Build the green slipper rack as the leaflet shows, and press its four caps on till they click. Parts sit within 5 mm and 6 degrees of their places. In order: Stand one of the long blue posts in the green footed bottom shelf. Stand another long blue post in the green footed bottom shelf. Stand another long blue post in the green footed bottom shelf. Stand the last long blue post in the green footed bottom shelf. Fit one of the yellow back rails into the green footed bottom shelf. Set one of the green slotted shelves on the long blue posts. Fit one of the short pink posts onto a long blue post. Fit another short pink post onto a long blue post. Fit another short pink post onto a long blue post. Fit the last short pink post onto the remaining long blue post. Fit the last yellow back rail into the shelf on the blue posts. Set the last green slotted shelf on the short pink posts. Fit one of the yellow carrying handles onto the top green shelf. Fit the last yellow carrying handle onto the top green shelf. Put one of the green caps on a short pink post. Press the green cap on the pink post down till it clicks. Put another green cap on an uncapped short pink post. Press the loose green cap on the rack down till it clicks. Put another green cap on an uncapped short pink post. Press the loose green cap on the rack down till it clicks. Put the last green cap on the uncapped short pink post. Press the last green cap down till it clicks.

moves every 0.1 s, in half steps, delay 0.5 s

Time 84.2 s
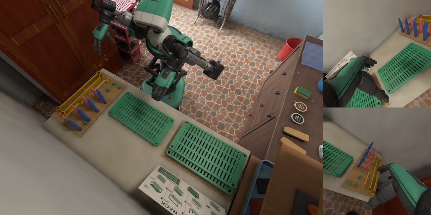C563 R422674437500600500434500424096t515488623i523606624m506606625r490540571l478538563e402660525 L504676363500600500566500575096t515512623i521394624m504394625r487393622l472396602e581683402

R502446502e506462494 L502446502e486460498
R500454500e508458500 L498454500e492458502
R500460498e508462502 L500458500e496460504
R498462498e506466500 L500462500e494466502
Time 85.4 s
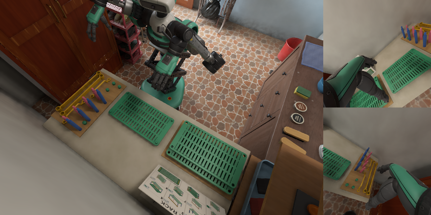C563 R423650438499600499434499424096t515488623i523606624m506606625r490540566l479539560e404644523 L505652364499600499566501575096t515512623i521394624m504394625r487393622l472396602e576666401

hold
hold
hold
hold
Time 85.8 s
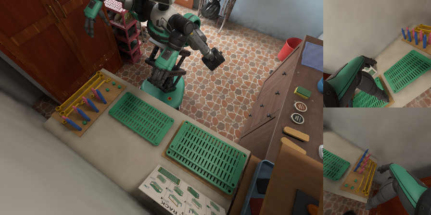C563 R423644437499600499435499424096t515488623i523606624m506606625r490540566l479539560e405638523 L504646364500600500566501575096t515512623i521394624m504394625r487393622l472396602e574661401

B501502501
B504509503
B510521506
B516534510
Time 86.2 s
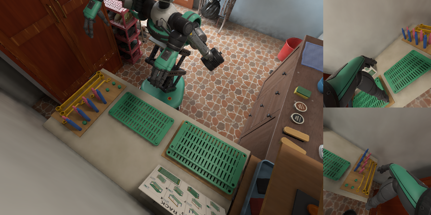C563 R422644437500600500434500424096t515488623i523606624m506606625r490540566l479539560e405638522 L504647363500600500566500575096t515512623i521394624m504394625r487393622l472396602e573661401

B520545514
B524554516
B526559518
B528562519
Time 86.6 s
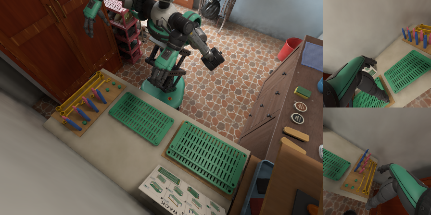C563 R423644436500600500435500424096t515488623i523606624m506606625r490540566l479539560e405638521 L504646363500600499566501575096t515512623i521394624m504394625r487393622l472396602e574661400

B528563519
B528561518
B525557517
B522549516
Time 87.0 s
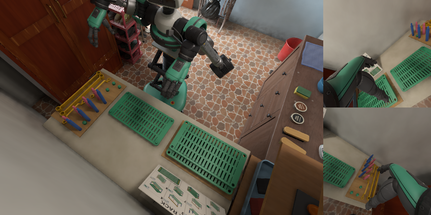C563 R433644416500600500437500422096t515488623i523606624m506606625r490540566l479539560e413638501 L518646346500600499563500578096t515512623i521394624m504394625r487393622l472396602e586661386

B518540513
B514529509
B508517505
hold
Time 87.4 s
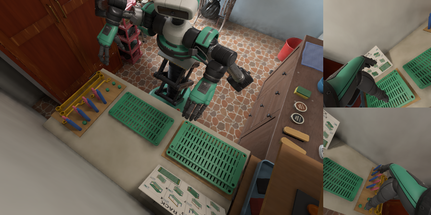C563 R451644387500600500442500419096t515488623i523606624m506606625r490540566l479539560e426637471 L538646321500600499559501581096t515512623i521394624m504394625r487393622l472396602e604661365

hold
hold
hold
hold
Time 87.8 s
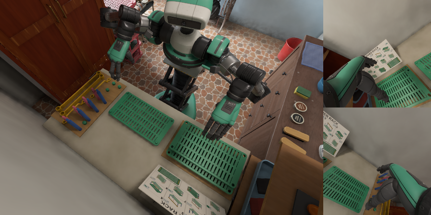C563 R464644367500600500445500417096t515488623i523606624m506606625r490540566l479539560e435637450 L554647304499600500556500583096t515512623i521394624m504394625r487393622l472396602e618661351

hold
hold
hold
hold
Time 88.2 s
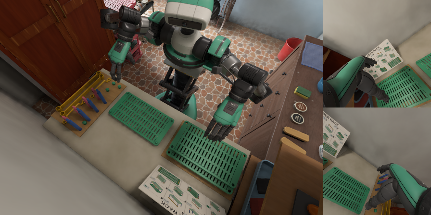C563 R464644367500600500445500417096t515488623i523606624m506606625r490540566l479539560e436637448 L554646304500600499556501583096t515512623i521394624m504394625r487393622l472396602e619661350

hold
hold
R502500498500500498500
R508502496498500492500
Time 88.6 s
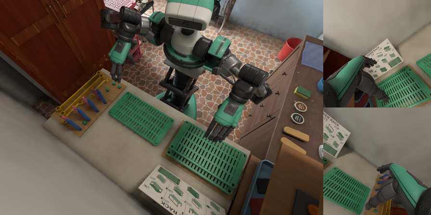C563 R465644365500600500445500417096t515488623i523606624m506606625r490540566l479539560e436638448 L555646303500600500556500583096t515512623i521394624m504394625r487393622l472396602e619661350

R518506492494500484500
R528510489493500474500e494508504
R540510485491500464500e492508510
R551506481489502452500e490512510
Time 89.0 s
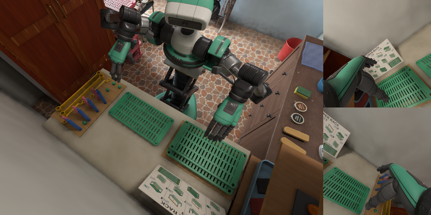C563 R465644366500600500445500417096t515488623i523606624m506606625r490540566l479539560e436637448 L555646304500600499556501583096t515512623i521394624m504394625r487393622l472396602e619661350

R563502480488504440500e488518508
R569494482490508428500e486522510
R574484484492512416500e484524516
R576468488497516404500e484526514
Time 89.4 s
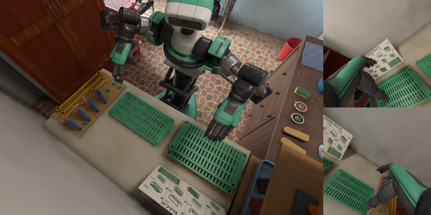C563 R468645364510599497445503416096t515488623i523606624m506606625r490540566l479539560e435639448 L555646304500600499556501583096t515512623i521394624m504394625r487393622l472396602e619661350

R572448490503520392500e482532516
R560426492511522380500e481532520
R538412491520524370500e481534520
R510398488528526361500e481538522
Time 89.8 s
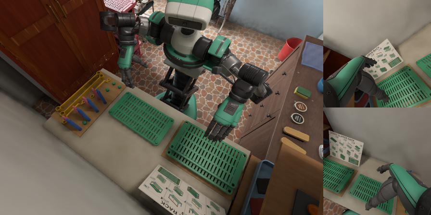C563 R481645360547587489447518417096t515488623i523606624m506606625r490540566l479539560e433642450 L555646304500600499556501583096t515512623i521394624m504394625r487393622l472396602e619661350

R478390483536526353500e479536523
R441394478544524347500e483536526
R403408471552522341500e485534526
R369432466556518337500e485536530
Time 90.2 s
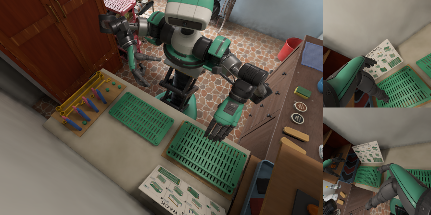C563 R498634357591536480463553424096t515488623i523606624m506606625r490540566l479539560e430647453 L555646304500600499556501583096t515512623i521394624m504394625r487393622l472396602e619661350

R343464464559516334500
R325504461559514332500
R317542465557512329500
R321584473553514331500
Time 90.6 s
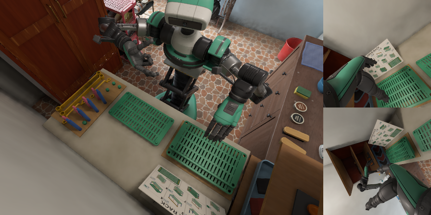C563 R495610353579452461521580443096t515488623i523606624m506606625r490540566l479539560e427654457 L555646304500600499556501583096t515512623i521394624m504394625r487393622l472396602e619661350

R330614487548520335500
R348638502544526345500
R367648518540530357500e495518536
R387650537539536373500e497508536
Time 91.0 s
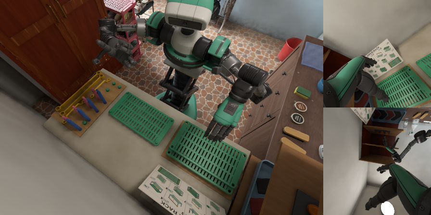C563 R462600345495430429587532462096t515488623i523606624m506606625r490540566l479539560e424660463 L555646304500600499556501583096t515512623i521394624m504394625r487393622l472396602e619661350

R407642553539540389500e499500536
R428636566541540403500e499500534
R446632577542540417500e501496534
R464626583544536427500e501498534
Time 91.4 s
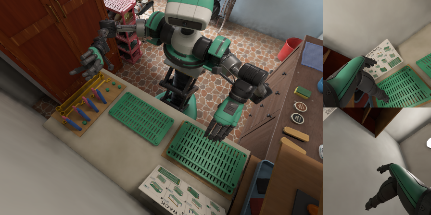C563 R426624341440500420569450448096t515488623i523606624m506606625r490540566l479539560e423666470 L555646304500600499556501583096t515512623i521394624m504394625r487393622l472396602e619661350

R478610583542534439500e501496528
R490604584541530447500e501502526
R498582578535524455500e501502520
R502562568531520463500e503494524
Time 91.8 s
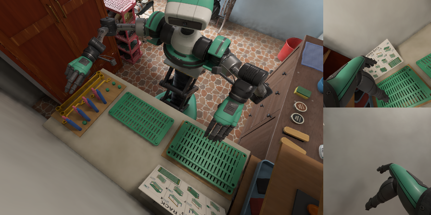C563 R407655352449566445503437422096t515488623i523606624m506606625r490540566l479539560e422667477 L555646304500600499556501583096t515512623i521394624m504394625r487393622l472396602e619661350

R506552560527516471500
R507532544521512479500
R507524530514506486500
R504512514506502492500
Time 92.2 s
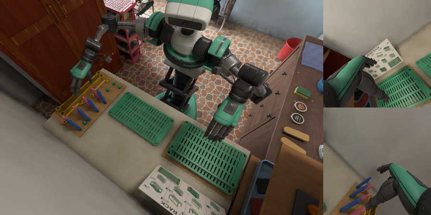C563 R403681370477595478460470413096t515488623i523606624m506606625r490540566l479539560e423668483 L555647304500600500555500583096t515512623i521394624m504394625r487393622l472396602e619662350

hold
hold
hold
hold
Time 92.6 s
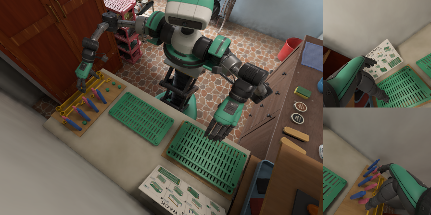C563 R404691383497600497446496416096t515488623i523606624m506606625r490540566l479539560e423667487 L555646304500600499556501583096t515512623i521394624m504394625r487393622l472396602e619661350

hold
R500498500
hold
R500498500
hold
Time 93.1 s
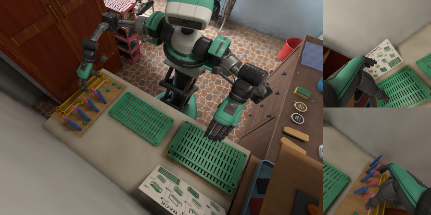C563 R405693385500600500445500416096t515488623i523606624m506606625r490540566l479539560e423667488 L555646304500600499556501583096t515512623i521394624m504394625r487393622l472396602e619661350

hold
R500500500500498500500t500501500i500497501m500499500 L508508498500502500500
R500502500500496500500t500510503i500492503m500495501r500501499l500500499 L516520498500506500500
R500504500500494500500t500502501i500496501m500498500r500501500 L534540495500510500500
R502506500500494500500t500505501i500496500m500496500 L550558491500516500500
R502506500500492500500t500503500i501501499m500497500 L566580486500520500500
R502504500500492500500i501500498m500496499l501500501 L576592486500524500500
R500504500500492500500i501499498m500496500 L582600486500526500500
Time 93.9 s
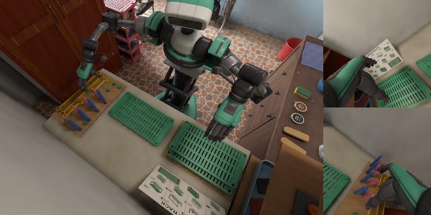C563 R405693385500600500446500416096t515488623i523605624m506606625r490540566l479539560e423667488 L555647304500600499556501583096t515512623i521394624m504394625r487393622l472396602e619661350

R500504502500494500500t500504500i500495498m500495500 L584600486502526500500
R500506502500494500500t500506499i500498499m500495500 L584602484502526500500
R500506500500492500500t500494499i500495500m500495500 L585600482500526500500e546480565
R500508500500492500500i500496500m500495500 L582600484500526502500e531486549
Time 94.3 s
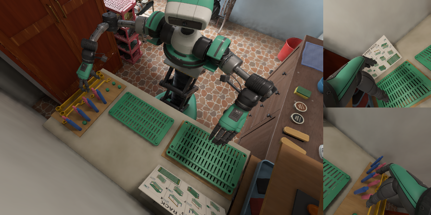C563 R405694385500600500450500414089t515494624i523595627m506601626r490541566l478539559e423667488 L564658302500600499564501577096t515512623i521394624m504394625r487393622l472396602e631666357

R500506500500492500500i500494500m500495500 L580598484500524502500
R500506500500494502500i500495500m500495500 L572588486500522500500
R500504500500494500500t500499500i500495500m500495500 L562572488500520498500
R500506500500492500500i500496500m500495500 L542550493500514500500
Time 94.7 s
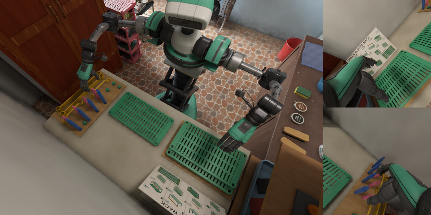C563 R405695385500600500454500411079t515500625i524592625m506595625r490541566l479539560e423668489 L581678298500600500577500564096t515512623i521394624m504394625r487393622l472396602e647665373

R498506500500492500500i500495500m500495500 L526530495500508500500
R498506500500492500500i500495500m500495500 L512514498
R500506502500494500500i500495500m500495500
R500510500500494500500i500495500m500495500
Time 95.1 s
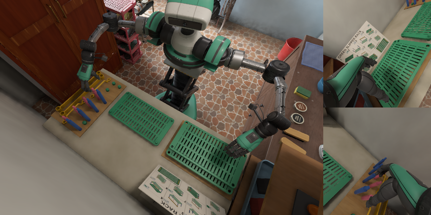C563 R405696385500600500459500409080t515492624i524586625m506589625r490541566l479539560e423669489 L597698295499600500586501551096t515512623i521394624m504394625r487393622l472396602e652663381

R502514500500494500500i500496500m500495500
R500520500500494500500m500495500
R500522500t500515503i499494499m500494499r500500499l500500499
R500516502500498500500t500503500i500499500m500498500r500499500
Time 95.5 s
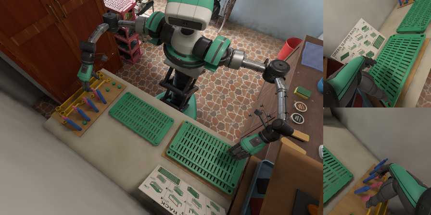C563 R405698385500600500464500407075t515492624i524580625m506583625r490541566l479539560e424669489 L603705294499600500590501545096t515512623i521394624m504394625r487393622l472396602e652663381

R500508502t500505499i500501500
Rt500505498
Rt500509499l500500501
Rt500512500
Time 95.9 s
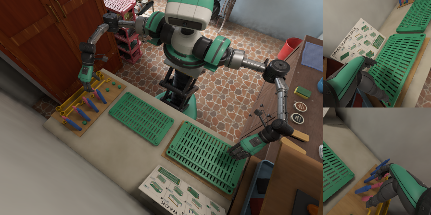C563 R405700385500600500468500405069t515491624i524575625m506576625r490541566l479539560e424670490 L603705294499600500590501545096t515512623i521394624m504394625r487393622l472396602e652663381

Rt500514500
Rt500512500i500495500m500495499r500500499l500500499
R500506500t502528494i499486497m500486495r500500497l500500498
R500518500t500502500i500501500m500501500r500501500l501500500
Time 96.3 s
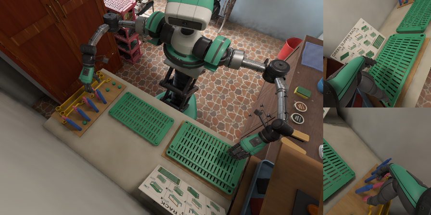C563 R405703385500600500468500405058t515501624i523574625m506574625r490540566l479539559e424670490 L603705294499600500590501545096t515512623i521394624m504394625r487393622l472396602e652663381

R500536502t499497501l500500501
R500552502t499492503i501506502m500506503
R500560502t499499501
R500560502t500502500i500499500m501500500
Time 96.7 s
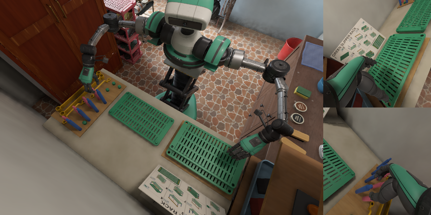C563 R405703385500600500468500405042t515516624i523573625m506573625r490540566l479539560e424670490 L603705294499600500590501545096t515512623i521394624m504394625r487393622l472396602e652663381

R498550502t500504499i500498499m500499499
R500540500t500501500i500498500m500498500
R500524500
R500512500
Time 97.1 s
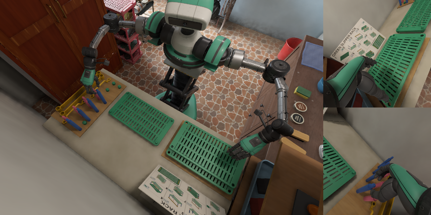C563 R405709385500600500468500405037t515521624i524573625m506573625r490541566l479539560e424672491 L603705294499600500590501545096t515512623i521394624m504394625r487393622l472396602e652663381

R500502500
Rt500501500i500499500m500499500
Rt500506500i500494500m500495500
Rm500495500
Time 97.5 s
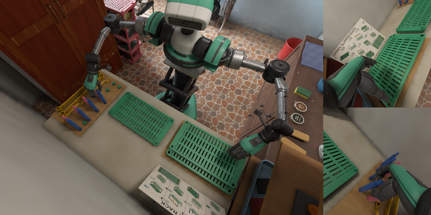C563 R405720385500600500469500405032t515524624i524571625m506571625r490541566l478539560e424674492 L603705294499600500590501545096t515512623i521394624m504394625r487393622l472396602e652663381

Rt500506500i500494500m500495500
Rt500505500i500494500m500495500
Rt500505500i500494500m500495500
Rt500500499i500499500m500494500
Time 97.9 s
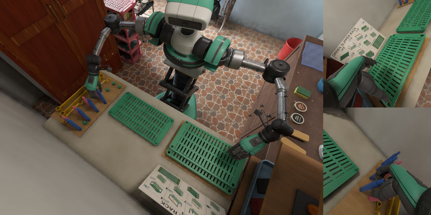C563 R405721385500600500468500405032t515523625i524570626m506570625r490541566l478539560e424674492 L603705294499600500590501545096t515512623i521394624m504394625r487393622l472396602e652663381

Rt500503499i499497499m500499499
Rt501513497i499493498m500497498r500500499l500500499
Rt502520495i498491497m500495497r500500497l501500497
Ri498490497m500493497
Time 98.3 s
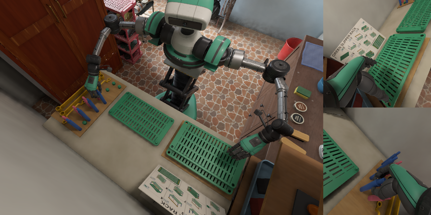C563 R405721385500600500469500405019t515529625i524563626m506564626r490541566l478539560e424674492 L603705294499600500590501545096t515512623i521394624m504394625r487393622l472396602e652663381

Rr500500497l501501497
Rr500500497l501501497
Rt502517494
Rr500500497l500500498
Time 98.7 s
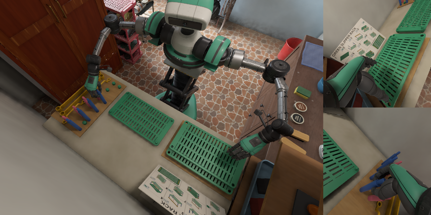C563 R405721385500600500469500405017t515530625i524561626m506561625r490541566l478539560e424674492 L603705294499600500590501545096t515512623i521394624m504394625r487393622l472396602e652663381

hold
R500496502m499492497r499500497l500500498e500492502
R500484502
R500468500
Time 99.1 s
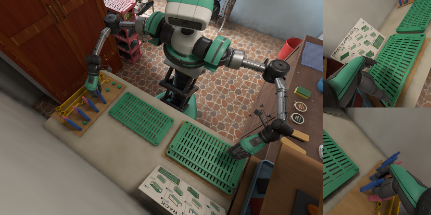C563 R405721385500600500468500405015t514531625i524562626m506561625r490541562l479540556e424674492 L603705294499600500590501545096t515512623i521394624m504394625r487393622l472396602e652663381

R500450500t503517495r500501498l500501499
R506438494
R529442477
R557458454r500502499l500501499
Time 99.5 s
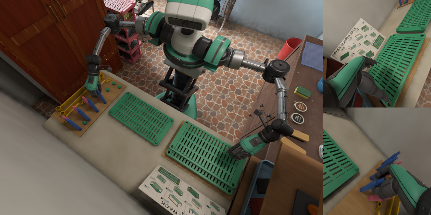C563 R405721385500600500469500405015t514531624i524562626m506561625r490540558l479540553e424674492 L603705294499600500590501545096t515512623i521394624m504394625r487393622l472396602e652663381

R584478430t502518494i498489496
R602490415e494496416
R609498409t502519494e499494402
R611496409i498489496e505494398
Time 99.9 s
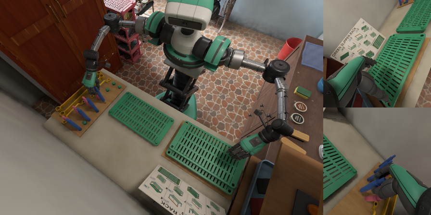C563 R405711384500600500468500405015t515531624i524561626m506561625r490541557l478541552e424672492 L603705294499600500590501545096t515512623i521394624m504394625r487393622l472396602e652663381

R610502411i498488496m500492496e513500390
R611498409500500500500t503520493e521496389
R609498409e531494387 L500498500
R609498409t503521493e541494387
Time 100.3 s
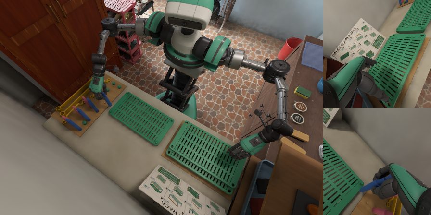C563 R422707370500600500468500405015t514531624i524561626m506561625r490543556l478542551e423671480 L603705294500600500590501545096t515512623i521394624m504394625r487393622l472396602e652663381

R611496409e553494387
R610498411t503522492i498487495m500491496e563494392
R610498411e573492396
R608500411e583490402
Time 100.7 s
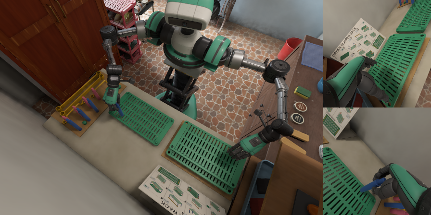C563 R444707352500600501468501405015t514531624i524561626m506561625r490543556l478542551e425670459 L603705294500600500590501545096t515512623i521394624m504394625r487393622l472396602e652663381

R608500411t504522492
R604498413
R592502424
R574506440e585488450
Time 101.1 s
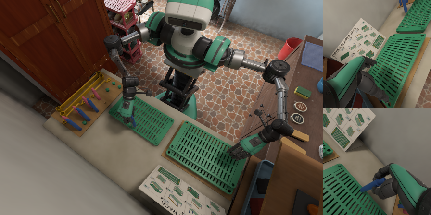C563 R466706334500600501468501405014t514531624i524561626m506561625r490543556l478542551e435669436 L603705294500600500590501545096t515512623i521394624m504394625r487393622l472396602e652663381

R541514465e551486473
R514518484e520492491
R498514498e500500500
R498506500
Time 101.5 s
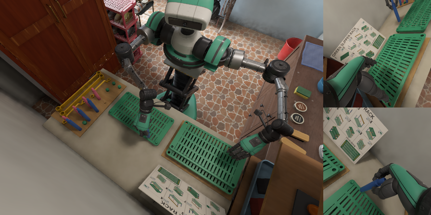C563 R488706316500600501468501405014t515532624i525561626m506561625r490543556l478542551e453668417 L603705294500600500590501545096t515512623i521394624m504394625r487393622l472396602e652663381

hold
hold
hold
R506502506500500498500
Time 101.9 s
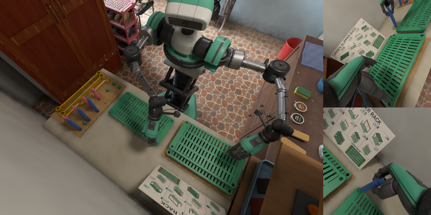C563 R496709310499600501468500405014t515532624i525561626m506561625r490543556l478542551e466666410 L603705294499600500590501545096t515512623i521394624m504394625r487393622l472396602e652663381

R512508510498500498500
R512516510498500498500
R506522506
R502524502
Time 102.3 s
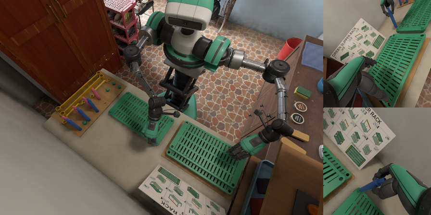C563 R495710309499600500468500405014t515532624i525561626m506561625r490543556l478542551e465666410 L603705294499600500590501545096t515512623i521394624m504394625r487393622l472396602e652663381

R502522500
R500512500
R500504500
hold
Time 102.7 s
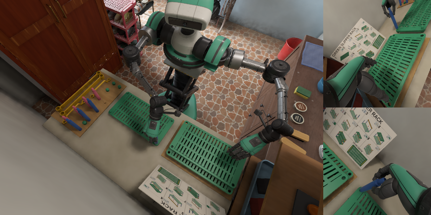C563 R497712311501600499468499405014t515532624i525561626m506561625r490543556l478542551e464667411 L603705294499600500590501545096t515512623i521394624m504394625r487393622l472396602e652663381

hold
Rt503517495i497490497m500493497
Rt501506499i499497499m500498499
Rt500499500i500501500m500501500
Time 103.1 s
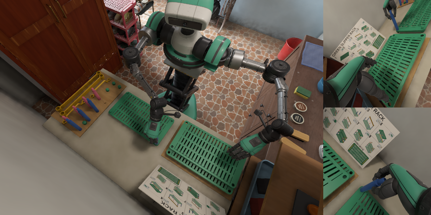C563 R497716311501600499468499405014t515532624i525561626m506561625r490543556l478542551e464669411 L603705294499600500590501545096t515512623i521394624m504394625r487393622l472396602e652663381

Rt500499500m500501500
Rt500499500i500502500m500502500
Rt500498500i500502500m500502500
Rt500495500i500506500m500506500r500499501l500499501
Rm500506500r500499502
